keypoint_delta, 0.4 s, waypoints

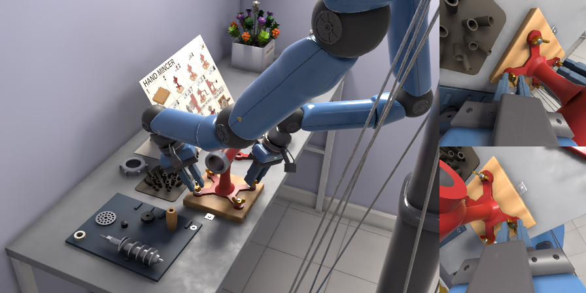R 107 843 1104, -37 93 7, 72 24 64, 20. L -54 844 1078, 45 89 -8, 89 -45 2, 20. Base. Camera 901, 1 55 83, 100 -1 0

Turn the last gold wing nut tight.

R500482500501500492499498508 L500499500496501500504497500 B500500500
